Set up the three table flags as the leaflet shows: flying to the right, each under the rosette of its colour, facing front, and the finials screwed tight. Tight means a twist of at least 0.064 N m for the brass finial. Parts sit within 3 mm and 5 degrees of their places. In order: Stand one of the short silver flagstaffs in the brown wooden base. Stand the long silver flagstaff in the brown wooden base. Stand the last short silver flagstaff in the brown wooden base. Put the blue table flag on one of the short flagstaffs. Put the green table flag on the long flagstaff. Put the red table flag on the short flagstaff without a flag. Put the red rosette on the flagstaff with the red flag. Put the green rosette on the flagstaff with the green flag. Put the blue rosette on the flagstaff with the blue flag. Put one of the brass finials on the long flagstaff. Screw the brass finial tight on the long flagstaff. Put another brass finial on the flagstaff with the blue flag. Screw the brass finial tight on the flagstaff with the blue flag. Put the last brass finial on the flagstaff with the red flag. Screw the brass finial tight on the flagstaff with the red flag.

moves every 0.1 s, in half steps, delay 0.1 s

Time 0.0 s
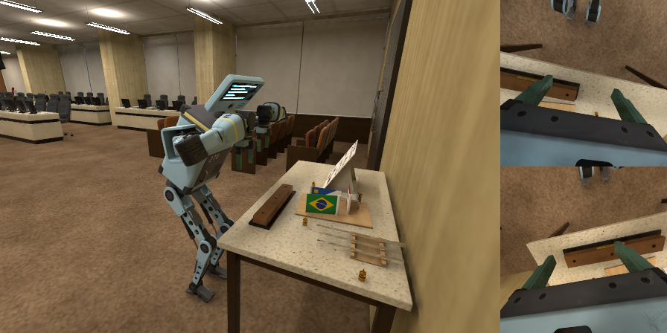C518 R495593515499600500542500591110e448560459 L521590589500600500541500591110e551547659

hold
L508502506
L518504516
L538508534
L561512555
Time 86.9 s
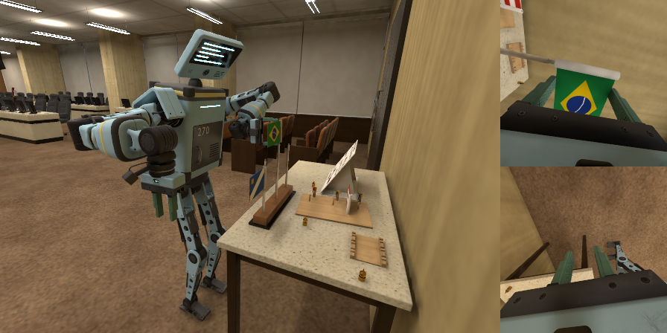C518 R443593395500600500408500540038e376542432 L534552516589494455495400502097e526510588

L500524500
L500528500
L502532500
L502534502500500510505
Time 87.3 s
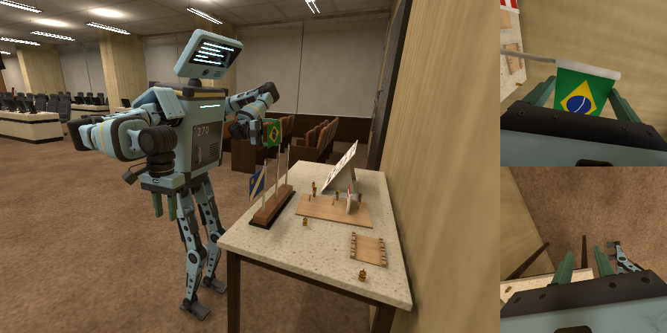C518 R443593395500600500408500540038e376542432 L534552516589492455491400502098e526511587

L502532502500500512505
L502530502500500512505
L504528504498500514505
L504528506498500514500
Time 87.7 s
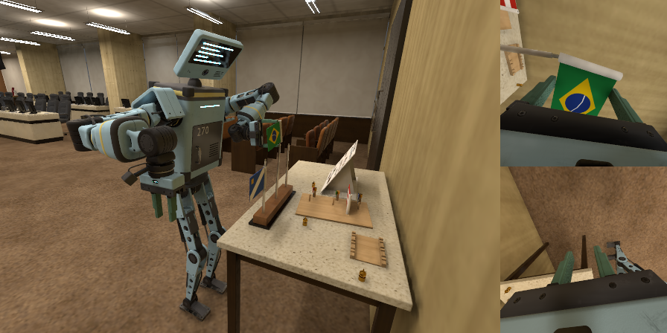C518 R443593395500600500408500540038e376542432 L534553515589491455490400501099e526512586

L504526506498500512505
hold
hold
L506516506
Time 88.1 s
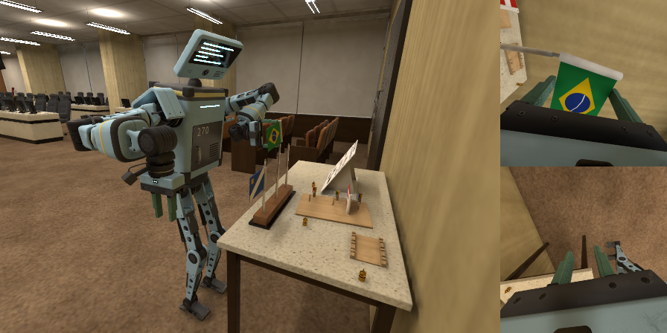C518 R443593395500600500408500540038e376542432 L534553515588491454491400501100e526512586

L506506506
L504496506e500488512
L504486506500498506500e498482510
L502480504
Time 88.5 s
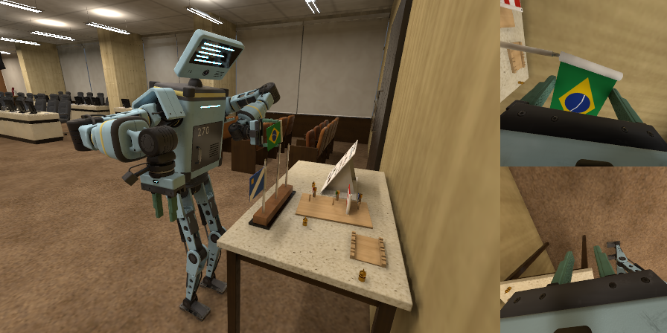C518 R444593395500600500408500540038e376541432 L534552516589495454495400502100e526510588

L500482500
hold
hold
L500502500
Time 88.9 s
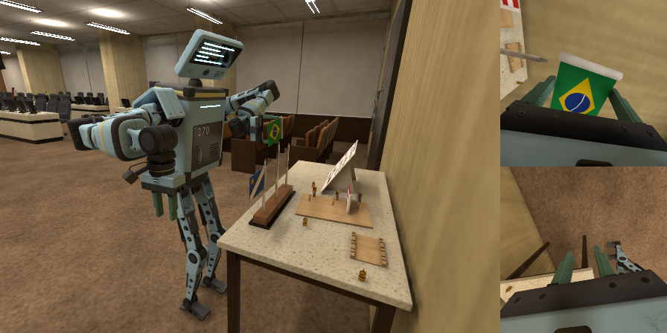C518 R444593395500600500408500540038e376541432 L534549516589496455496400502100e526508589

hold
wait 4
L502504498
hold
hold
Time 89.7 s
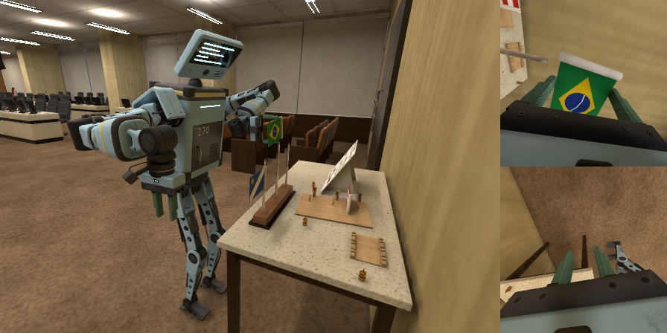C518 R444593395500600500408500540038e376541432 L534549516589495455496400502100e526508589

hold
L500504500498498502500
L500504500496498504500
L498504498496498506500
L498504500496498506500
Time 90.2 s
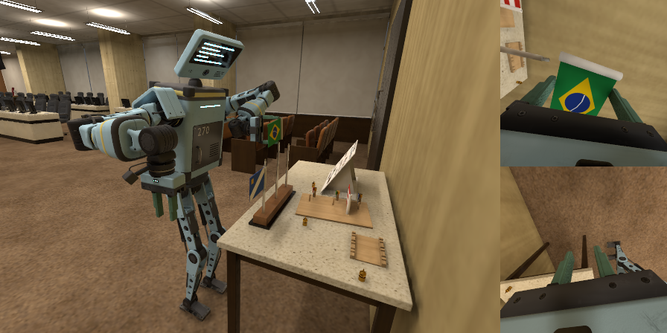C518 R444593395500600500408500540038e376542432 L534550516589496456497400503099e526509589

L498504500496498506500
L500502500496498504500
L500502498494498504500
L498504498494498504500
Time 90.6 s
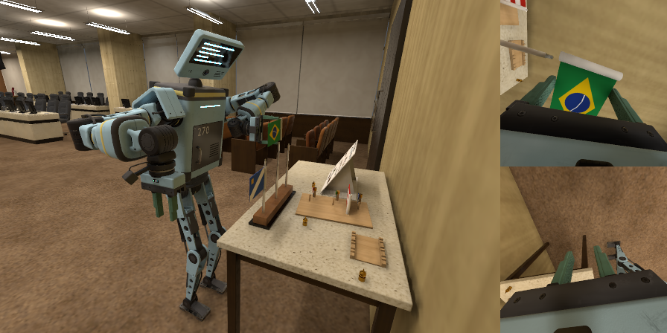C518 R444593395500600500408500540038e376542432 L534550516590498457501400507099e527511588

L498504498496498504500
L498504500496498504500
L498502500
hold
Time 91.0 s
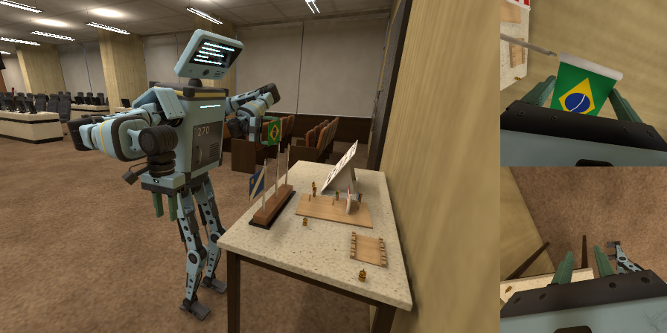C518 R444593395500600500408500540038e376542432 L533551516591499459504401511099e527513588

hold
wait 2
L500498500
hold
hold
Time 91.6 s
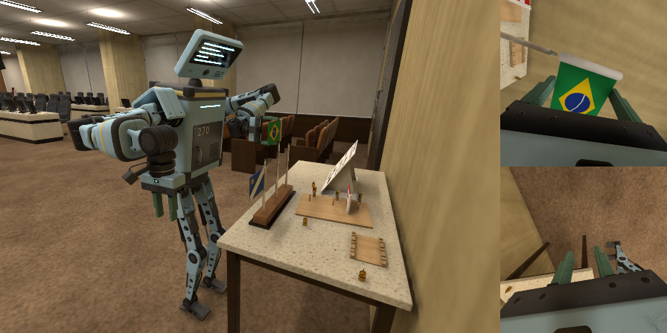C518 R444593395500600500408500540038e376542432 L533551515591499459504401511099e527512588

hold
L500502500
L500504500
L500508500
L500510500500498500500
L500510500
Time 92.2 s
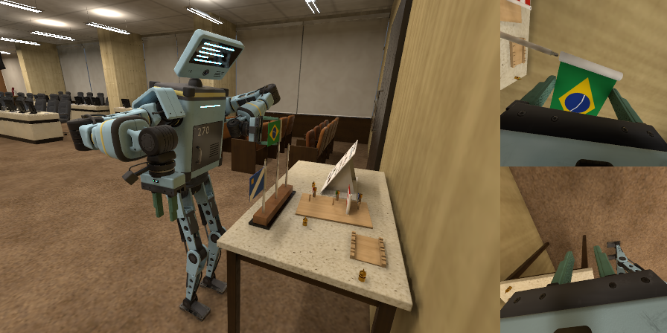C518 R444593395500600500408500540038e376542432 L533551515591499459504401511099e527513588

L500510500
L500510500
L500510500
L500510500
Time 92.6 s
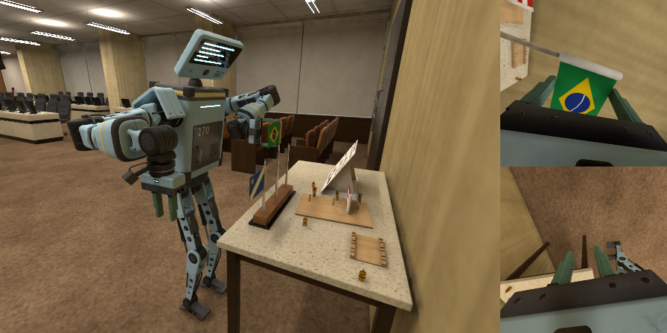C518 R444593395500600500408500540038e376542432 L533553515591499459504401511099e527515587

L500508500
hold
L500502500
hold
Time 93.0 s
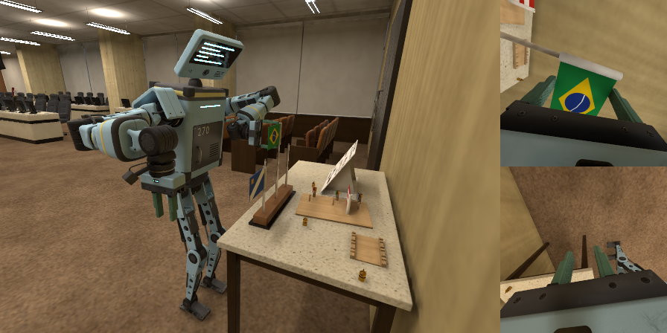C518 R444593395500600500408500540038e376542432 L533555515591499459504401511099e527516586

hold
L500512500e498500496
L498524500
L498534500
L500542500
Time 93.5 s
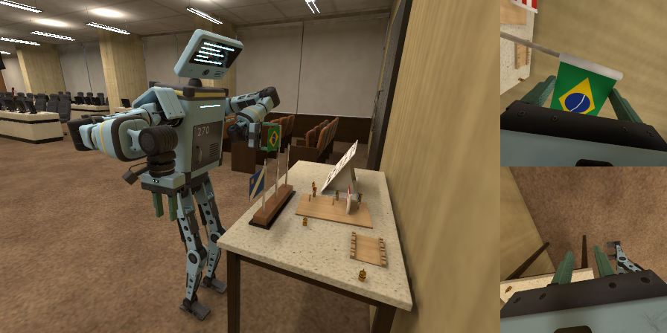C518 R444593395500600500408500540038e376542432 L533559515591499459504401511099e526517585

L502546500
L500550500
L498550500
L500550500e496530488
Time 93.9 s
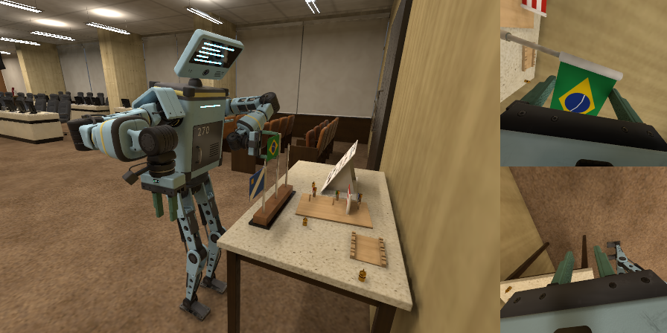C518 R444593395500600500408500540038e376542432 L533569515591499459504401511099e527524583

L500550500500500502500e494528488
L500550500e494532488
L500546500
L500540500
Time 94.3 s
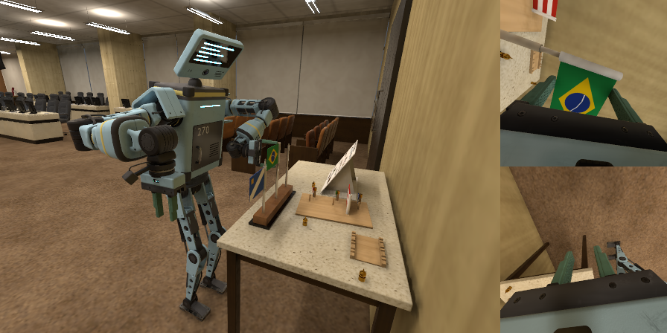C518 R444593395500600500408500540038e376542432 L533581515591499459504401510099e525533579

L500528500
L500518500
L500508500
L500504500
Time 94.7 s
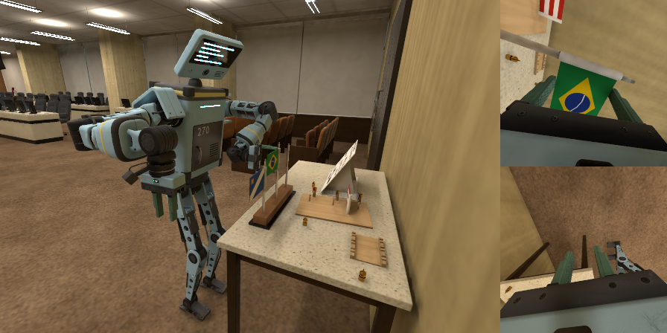C518 R444593395500600500408500540038e376542432 L533585515591499459504401511099e525536579

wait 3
L500502500
L500502500500498500500
hold
hold
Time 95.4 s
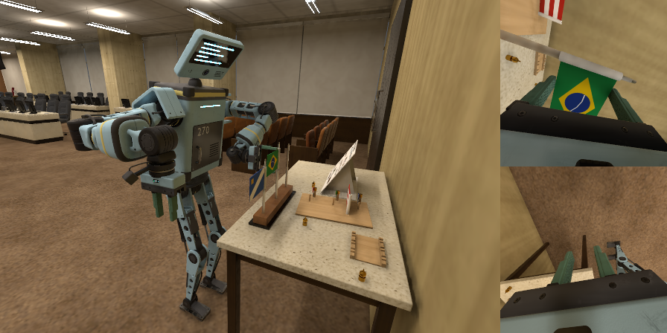C518 R444593395500600500408500540038e376542432 L533585515592499460503401510099e525537579

hold
L502502500500498502514
hold
hold
hold
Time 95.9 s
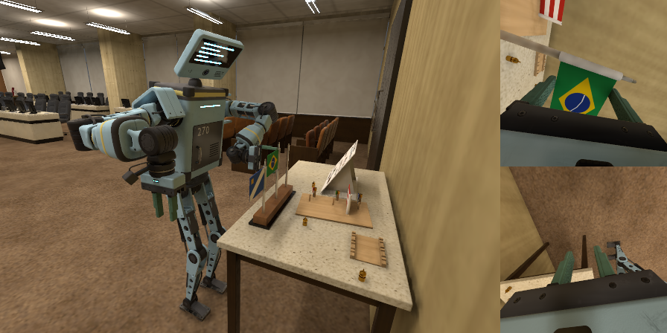C518 R444593395500600500408500540038e376542432 L533585515592499461504401510099e525537579

hold
L500500500498500500500
hold
hold
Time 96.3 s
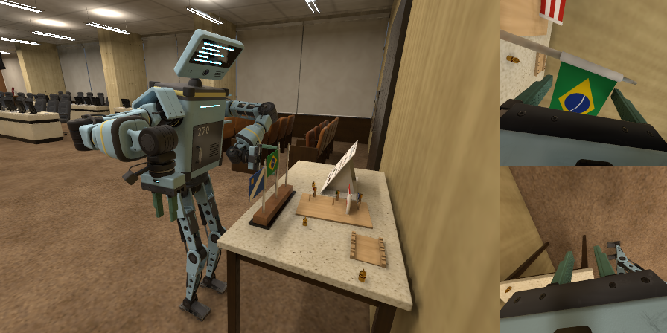C518 R444593395500600500408500540038e376542432 L533586515592499461504401511110e525537578

L492500504
L482500508e492492490
L464502514500502502500e463450452
L452496519502504502500e435414425
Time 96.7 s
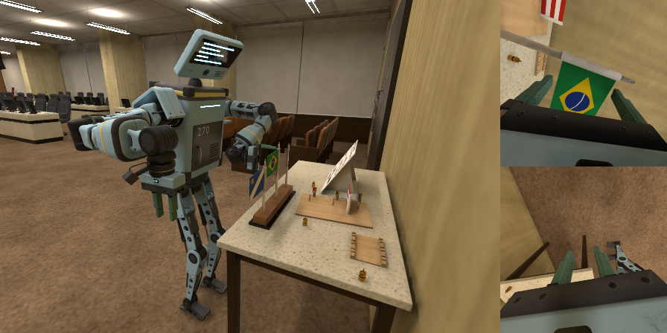C518 R444593395500600500408500540038e376542432 L531586517592500461504401511110e521533574

L456478517506510504500e451412455
L466458512510520510500e488416506
L480434504516532518500e513390554
L492420498520544522500e521362592
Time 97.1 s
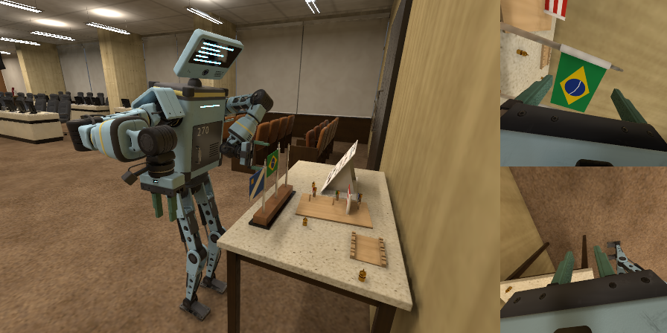C518 R443593395500600500408500540038e376542432 L522579519586507450511401505110e517512573

L500418496524548520500
L506430500526548518500
L520446508526546514500
L536464516526544512500
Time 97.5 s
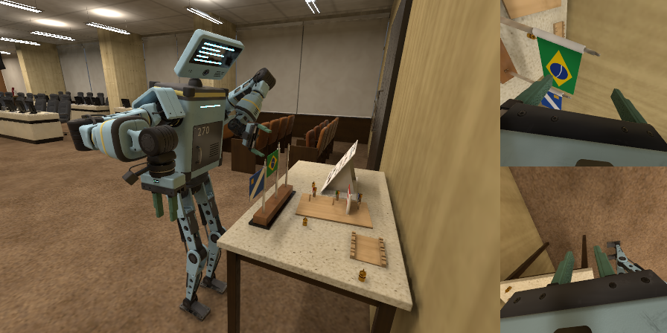C518 R444593395500600500408500540038e376542432 L522563519562529427524405482110e519486602

L548480521526542510500e498460628
L560492527526542506500e497476612
L566502531526542504500
L552506527522532504500
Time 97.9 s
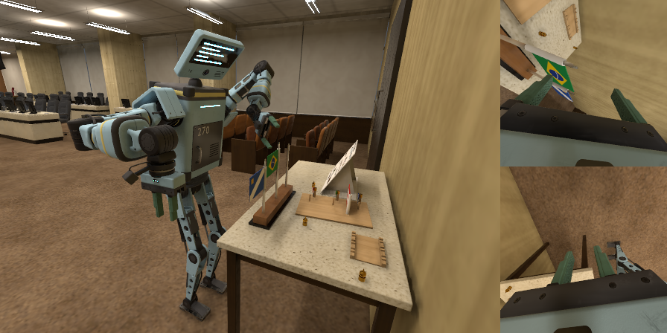C518 R444593395500600500408500540038e376542432 L533559524536547419520412457110e519481626

L532502518514518502500
L520502510510512500500
L518502508508512500500
L520502508508512500500
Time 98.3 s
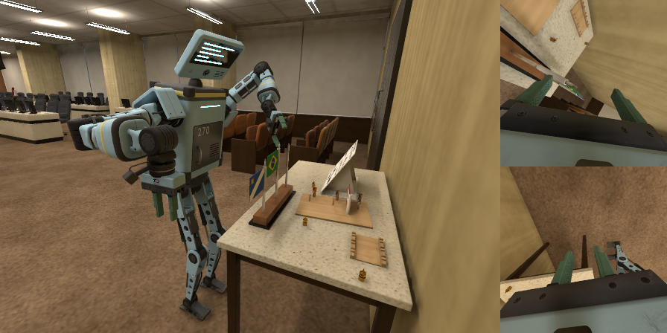C518 R444593395500600500408500540038e376542432 L540560528523556421513417445110e519481631

L522502510508512500500
L520500508506512500500
L518500508506512500500
L526502514510516498500e510516514
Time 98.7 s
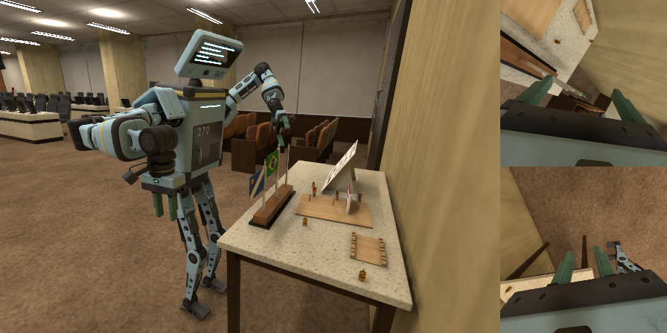C518 R444593395500600500408500540038e376542432 L544560530517560422509420441110e520482633

L552504527520528494500e528544532
L578506539528540492500
L593508547530546488500e548584523
L591506547528550486500e544582501
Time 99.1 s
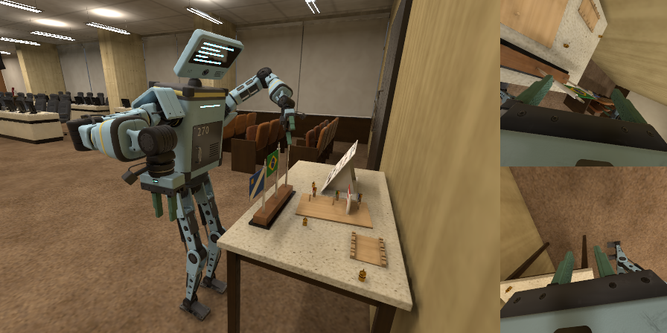C518 R443593395500600500408500540038e376542432 L554561535503570429493429430110e525491639

L593506549528550482500e534564474
L591506549528550480500
L587510545526552476500
L582522539522552474496
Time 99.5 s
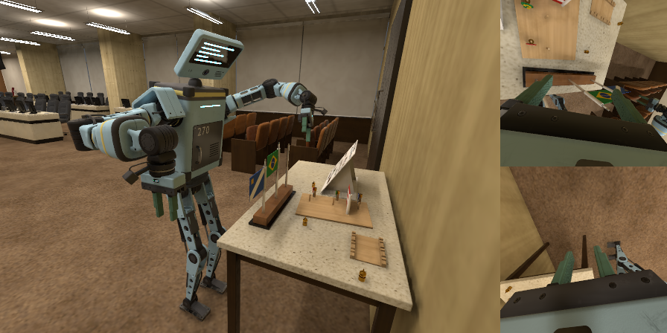C518 R444593395500600500408500540038e376542432 L577562548489586450453451426110e533506631

L568538533518550472500
L548556523516550470496
L528578512512552468500
L516594506508550466496
